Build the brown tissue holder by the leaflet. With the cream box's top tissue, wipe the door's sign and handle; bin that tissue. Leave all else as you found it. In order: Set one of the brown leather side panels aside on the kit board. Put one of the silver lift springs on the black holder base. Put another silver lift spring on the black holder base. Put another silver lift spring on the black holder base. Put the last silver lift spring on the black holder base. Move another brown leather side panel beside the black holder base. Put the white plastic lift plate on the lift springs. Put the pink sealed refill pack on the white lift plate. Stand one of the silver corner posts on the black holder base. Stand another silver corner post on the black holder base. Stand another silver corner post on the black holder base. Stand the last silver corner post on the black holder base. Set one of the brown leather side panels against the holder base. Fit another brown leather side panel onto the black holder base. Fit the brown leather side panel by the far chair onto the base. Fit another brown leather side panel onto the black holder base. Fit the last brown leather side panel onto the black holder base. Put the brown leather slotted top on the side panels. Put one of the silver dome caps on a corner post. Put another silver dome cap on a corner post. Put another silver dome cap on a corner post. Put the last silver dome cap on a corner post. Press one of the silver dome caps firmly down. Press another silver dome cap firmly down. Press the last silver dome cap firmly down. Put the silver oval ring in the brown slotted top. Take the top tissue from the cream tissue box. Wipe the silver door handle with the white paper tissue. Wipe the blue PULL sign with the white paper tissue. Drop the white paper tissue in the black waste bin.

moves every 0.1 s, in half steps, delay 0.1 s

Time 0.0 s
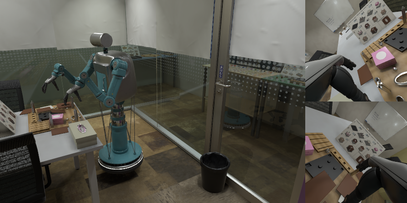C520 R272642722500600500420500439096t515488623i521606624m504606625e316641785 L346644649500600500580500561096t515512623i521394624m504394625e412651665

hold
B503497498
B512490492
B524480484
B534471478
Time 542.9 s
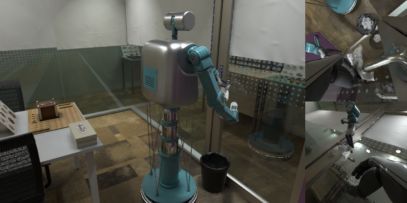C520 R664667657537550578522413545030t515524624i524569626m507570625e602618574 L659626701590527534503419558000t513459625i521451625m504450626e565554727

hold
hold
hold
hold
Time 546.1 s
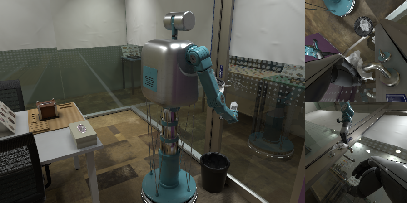C520 R664667657537550578522413545030t515524624i524569626m507570625e602618574 L654626710590527534503419558000t513458625i521451625m504450626e559553733

L525506453
L505504490
L486504529
L473504554
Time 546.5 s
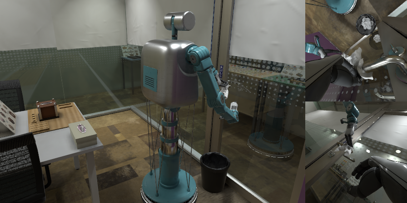C520 R664667657537550578522413545030t515524624i524569626m507570625e602618574 L658626702590527533503419558000t513458625i521451625m504450626e564554728

L469506556
L469506556
L469506556
L471506556
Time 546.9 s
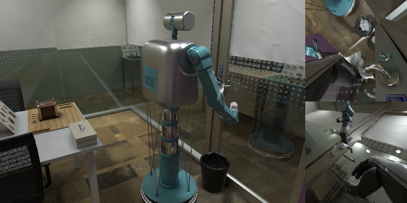C520 R664667657537550578522413545030t515524624i524569626m507570625e602618574 L651626714590527533503419559000t513458625i521451625m504450626e555552736

L475506547
L495506512
L517506473
L529506450
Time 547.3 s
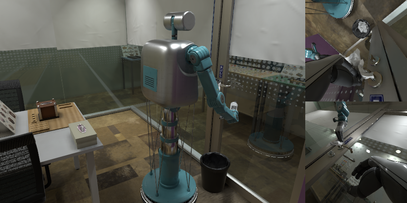C520 R664667657537550578522413545030t515524624i524569626m507570625e602618574 L648626720590527534502419558000t513458625i521451625m504450626e553551737

L531506446
L531506446
L531506446
L529506446
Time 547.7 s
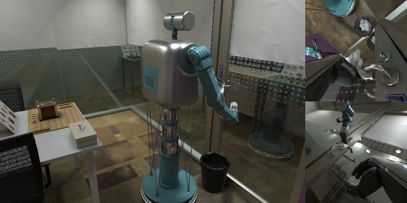C520 R664667657537550578522413545030t515524624i524569626m507570625e602618574 L654626710590527534503419558000t513458625i521451625m504450626e559553733

L526506455
L505504490
L484504529
L473504552
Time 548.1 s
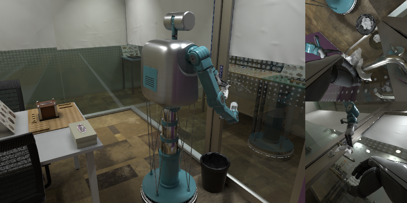C520 R664667656537550578522413545030t515524624i524569626m507570625e602618574 L658626703590527533503419558000t513458625i521451625m504450626e562554730

L469506556
L469506556
L469506556
L471506556
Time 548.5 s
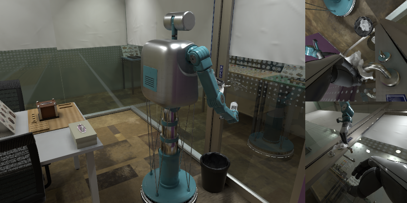C520 R664667657537550578522413545030t515524624i524569626m507570625e602618574 L652626713590527533503419558000t513458625i521451625m504450626e557553735

L475506547
L495506512
L517506475
L529506452
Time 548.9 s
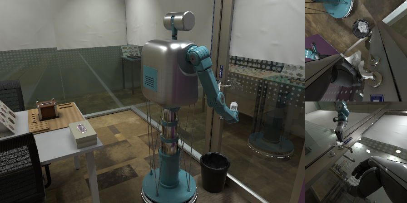C520 R664667657537550578522413545030t515524624i524569626m507570625e602618574 L648626720590527533502419558000t513458625i521451625m504450626e553551737

L531506446
L531506444
L531506446
L529506446
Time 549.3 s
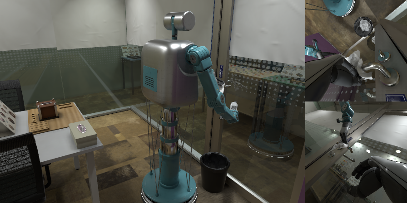C520 R664667657537550578522413545030t515524624i524569626m507570625e602618574 L655626709590527534503419558000t513458625i521451625m504450626e561553731

L527506450
L516506469
L507504488
hold
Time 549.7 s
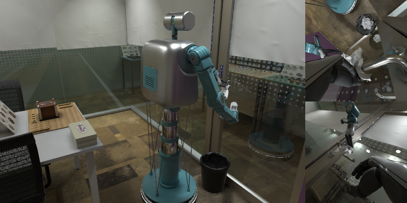C520 R664667657537550578522413545030t515524624i524569626m507570625e602618574 L659626701590527534503419558000t513458625i521451625m505450626e565555727

hold
hold
hold
hold
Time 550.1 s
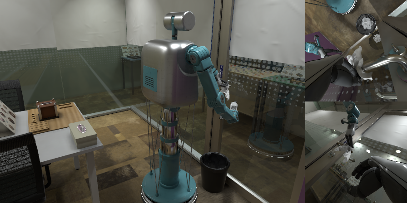C520 R664667657537550578522413545030t515524624i524569626m507570625e602618574 L659626701590527534503419558000t513458625i521451625m505450626e565555727

hold
hold
hold
hold
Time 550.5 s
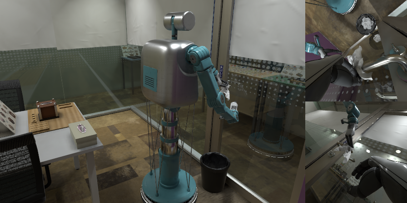C520 R664667657537550578522413545030t515524624i524569626m507570625e602618574 L659626701590527534503419558000t513458625i521451625m505450626e565555727

hold
hold
hold
hold
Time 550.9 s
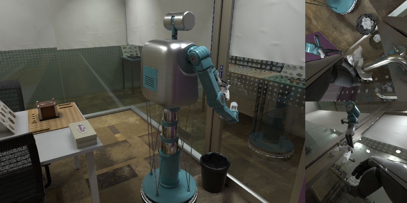C520 R664667657537550578522413545030t515524624i524569626m507570625e602618574 L659626701590527534503419558000t513458625i521451625m505450626e565555727

hold
hold
hold
hold
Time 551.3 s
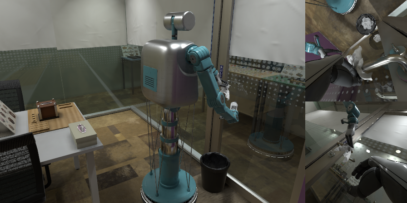C520 R664667657537550578522413545030t515524624i524569626m507570625e602618574 L659626701590527534503419558000t513458625i521451625m505450626e565555727

hold
hold
hold
hold
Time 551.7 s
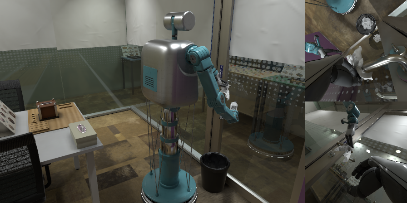C520 R664667657537550578522413545030t515524624i524569626m507570625e602618574 L659626701590527534503419558000t513458625i521451625m505450626e565555727

hold
hold
hold
hold
hold
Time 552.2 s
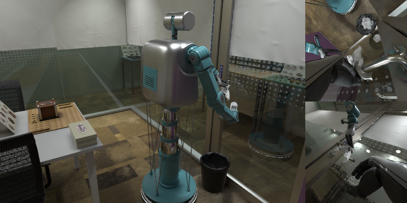C520 R664667657537550578522413545030t515524624i524569626m507570625e602618574 L659626701590527534503419558000t513458625i521451625m505450626e565555727

hold
hold
hold
hold
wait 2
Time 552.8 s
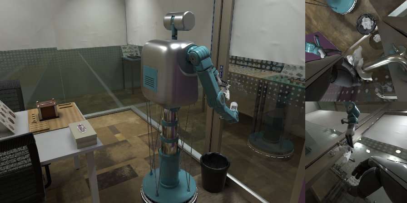C520 R664667657537550578522413545030t515524624i524569626m507570625e602618574 L659626701590527534503419558000t513458625i521451625m505450626e565555727

hold
hold
hold
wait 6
L489504521
